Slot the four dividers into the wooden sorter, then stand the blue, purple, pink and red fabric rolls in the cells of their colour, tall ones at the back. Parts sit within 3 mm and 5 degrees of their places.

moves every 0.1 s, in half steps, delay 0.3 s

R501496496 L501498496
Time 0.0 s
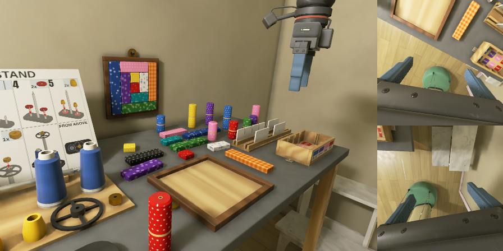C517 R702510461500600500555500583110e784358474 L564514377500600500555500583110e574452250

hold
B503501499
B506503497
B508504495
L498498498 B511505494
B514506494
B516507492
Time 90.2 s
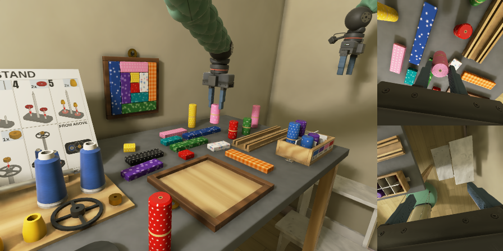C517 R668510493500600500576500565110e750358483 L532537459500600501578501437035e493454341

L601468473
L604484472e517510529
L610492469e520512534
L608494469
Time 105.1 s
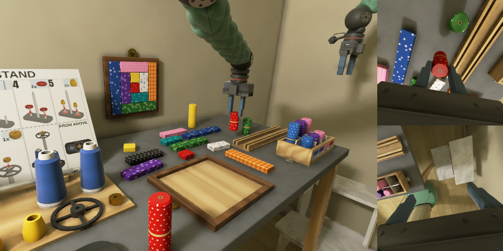C517 R668510493500600500576500565110e750358483 L550548468500600501578501437035e502459354

L588446474
L602466469
L606484468
L606492468e529516537
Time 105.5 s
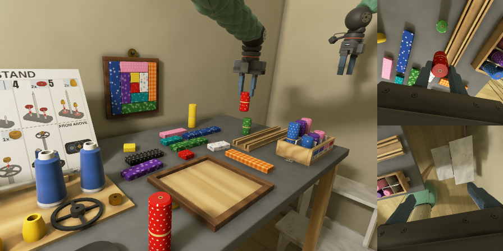C517 R668510493500600500576500565110e750358483 L563530465500600501578501437035e501452356

L605494466e534518540
L607494466e536518541
L606494468
L607492467
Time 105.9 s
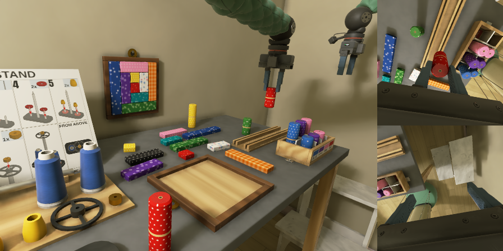C517 R668510493500600500576500565110e750358483 L586527458500600500578501437035e506455363

L605498466
L605508466
L594530471
L575560477e549544528
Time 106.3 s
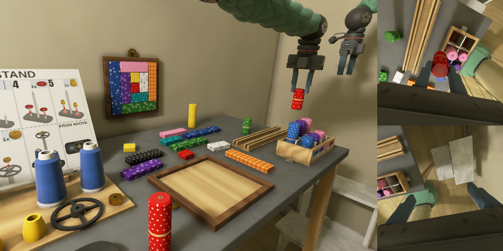C517 R668510493500600500576500565110e750358483 L609526451500600500578500437035e514460371

L545570484e538542514
L522560489e525536503
L507538494e514522499
hold
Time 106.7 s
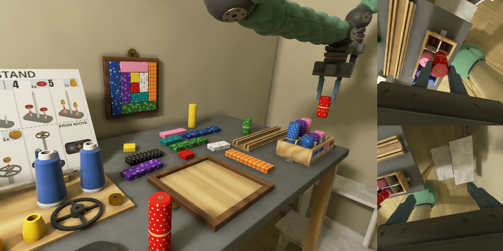C517 R668510493500600500576500565110e750358483 L628536446500600500578500437035e524468377

hold
L500496498
hold
L500504498
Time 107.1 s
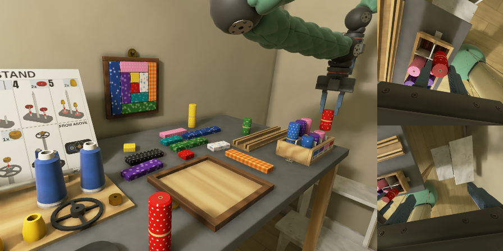C517 R668510493500600500576500565110e749358483 L629543445500600500578500437035e525471376

L500518498
L500536498
L500556498
L500562498
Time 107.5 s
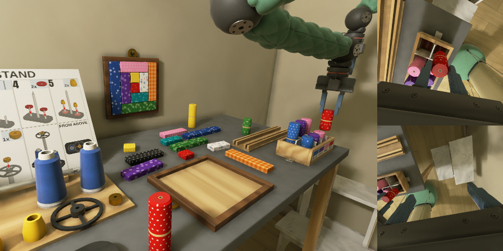C517 R668510493500600500576500565110e750358483 L629544446500600500578500437035e526472376

L502554498
L501538496
L500522498
L500510498500500500518
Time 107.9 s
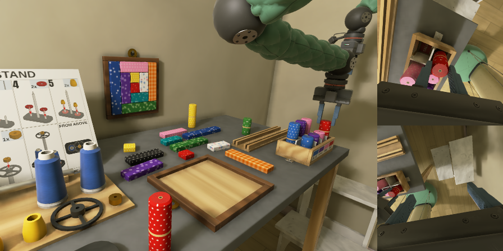C517 R668510493500600500576500565110e750358483 L629558446500600500578500437035e528478374

L501502496
hold
hold
hold
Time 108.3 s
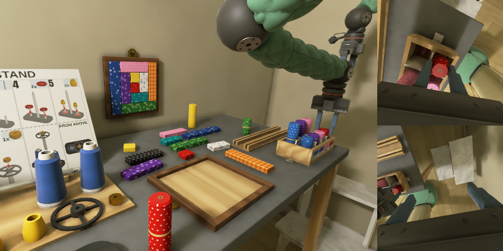C517 R668510493500600500576500565110e750358483 L629561446500600500578500437053e529480374

hold
L500476498e498486511
L499452496
L492426492
L478412483
